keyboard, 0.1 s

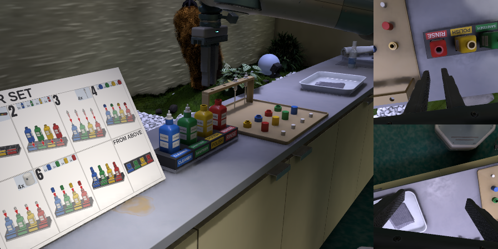R 665 149 1607, 0 100 0, -86 0 -52, 128. L 71 280 1240, 0 100 -1, -60 0 -80, 25. Base. Camera 458, 0 32 95, 100 -1 0

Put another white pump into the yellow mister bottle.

L> d10 f1 w23
